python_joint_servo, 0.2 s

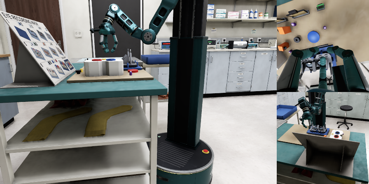R joints 61 23 110 37 -109 139, 334 -326 974, -1 3 -100, -100 -1 1, 27, tips 0 -21 152, 19 11 152, -19 11 152. Torso joints 717. Base. Camera 1154 508 1014, -78 -58 -26, -59 80 -1
arm.servo_j([1.061, 0.405, 1.923, 0.640, -1.900, 2.432])
arm.gripper.move(0.027)
arm.move_thumb(0.000, -0.021, 0.152)
arm.move_index(0.019, 0.011, 0.152)
arm.move_middle(-0.019, 0.011, 0.152)
torso.move(0.717)
base.move(0.000, 0.000, 0.000)

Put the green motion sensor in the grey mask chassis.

arm.servo_j([1.053, 0.558, 1.630, 0.656, -1.821, 2.264])
arm.gripper.move(0.026)
arm.move_thumb(0.000, -0.021, 0.153)
arm.move_index(0.019, 0.010, 0.153)
arm.move_middle(-0.018, 0.010, 0.153)
